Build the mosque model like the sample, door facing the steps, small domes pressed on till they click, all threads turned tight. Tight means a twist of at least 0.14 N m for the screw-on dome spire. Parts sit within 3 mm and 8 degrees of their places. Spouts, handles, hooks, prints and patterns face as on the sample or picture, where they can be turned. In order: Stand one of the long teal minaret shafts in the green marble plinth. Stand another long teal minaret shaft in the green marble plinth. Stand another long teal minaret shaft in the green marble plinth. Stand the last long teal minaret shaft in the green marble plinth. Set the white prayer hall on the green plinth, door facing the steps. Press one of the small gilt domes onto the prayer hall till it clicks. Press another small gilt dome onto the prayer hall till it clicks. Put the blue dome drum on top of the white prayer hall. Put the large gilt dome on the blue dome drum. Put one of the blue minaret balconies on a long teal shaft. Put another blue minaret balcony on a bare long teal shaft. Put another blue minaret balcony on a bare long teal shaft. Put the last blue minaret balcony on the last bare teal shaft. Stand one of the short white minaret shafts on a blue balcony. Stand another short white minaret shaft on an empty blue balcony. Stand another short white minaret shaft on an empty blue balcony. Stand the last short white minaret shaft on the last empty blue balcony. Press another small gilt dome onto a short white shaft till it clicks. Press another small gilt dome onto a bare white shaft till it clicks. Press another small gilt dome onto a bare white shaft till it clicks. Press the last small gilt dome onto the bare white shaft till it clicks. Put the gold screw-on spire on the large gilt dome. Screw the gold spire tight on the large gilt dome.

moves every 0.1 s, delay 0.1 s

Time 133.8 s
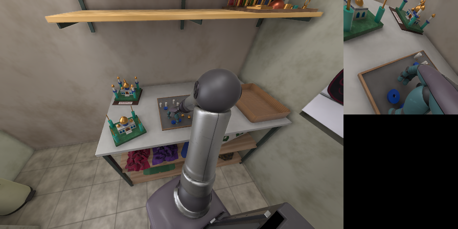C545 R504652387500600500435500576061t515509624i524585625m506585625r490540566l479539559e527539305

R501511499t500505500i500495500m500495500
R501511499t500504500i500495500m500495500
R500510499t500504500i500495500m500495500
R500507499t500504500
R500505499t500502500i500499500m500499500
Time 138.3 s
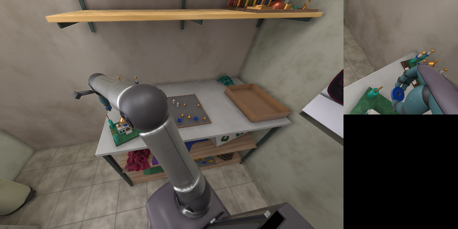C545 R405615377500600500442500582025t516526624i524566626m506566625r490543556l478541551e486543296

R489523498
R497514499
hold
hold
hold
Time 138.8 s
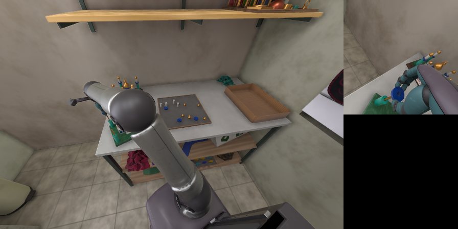C545 R398622376500600500442500582025t516526624i524566626m506566625r490543556l478541551e480547297

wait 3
R502499500
hold
hold
R503501500499500501500
R503502500498500502500
R503505500497500502500
R502507500
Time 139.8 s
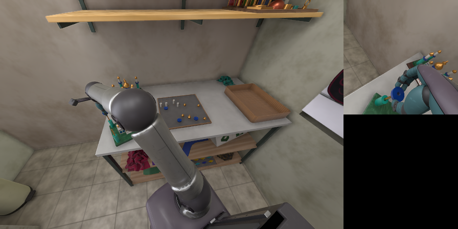C545 R399623376499600499442500582025t516526624i524566626m506566625r490543556l478541551e480547298

R502509499499500501500
R502511500
R502513500
R501516500
R501518500
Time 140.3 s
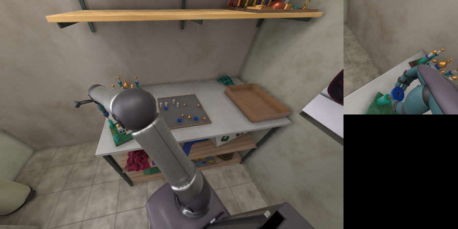C545 R399628376498600498442501582025t516526624i524566626m506566625r490543556l478541551e480548299

R501520499
R502519499
R502517499
R502515500
R501512500
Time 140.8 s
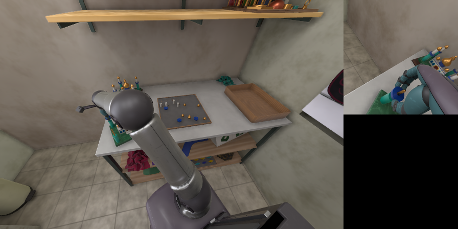C545 R399636376498600498442501582025t516526624i524566626m506566625r490543556l478541551e478549300

R501509500
R501506500
hold
hold
R501500499
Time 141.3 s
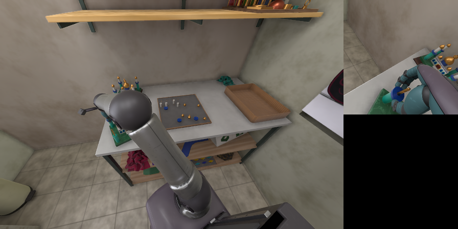C545 R399639376498600498442501582025t516526624i524566626m506566625r490543556l478541551e477550301

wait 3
Rt501513497i498492498m500495499
Rt500504499i499497499m500498499
Rt500499500i500501500m500501500
Rt500497500i500503500m500503500
Rt500495500i500505500m500505500
Rt500493500i500509500m500508500r500498504l500500503
Rt500496500i500507500m500506500l500499503
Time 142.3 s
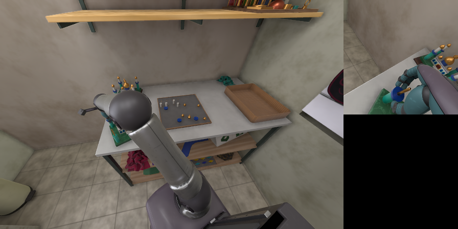C545 R399639376498600498442501582032t516523624i524569626m506569625r490543556l478541551e477550301

R502499500i500503499r500498507l501498506
R502497500r500500504l500499504
R502486500r500500504l500500503
R502472500t499500500r500500502l500500502
R503454500r500500502
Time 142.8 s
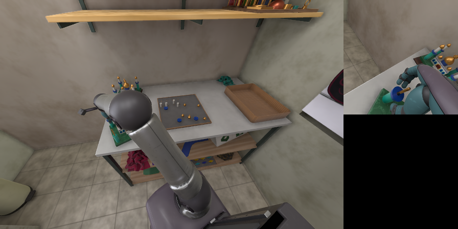C545 R399638376498600497442501582041t516518624i524575625m506575625r490541563l478540557e477550301

R508443501r500500502
R525447503500501500500l501500501
R544459507r500499501
R561480509500502500500r500499501
R570498510l500499501
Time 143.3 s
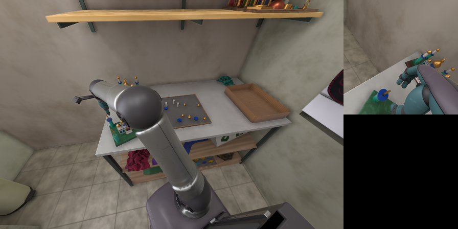C545 R407619378498600498443500582042t515518624i524575625m506575625r490541566l479540559e489543297

R573512510500502499500
R574519511500502499500
R574522510501503499500
R573523510
R573523509501503499500
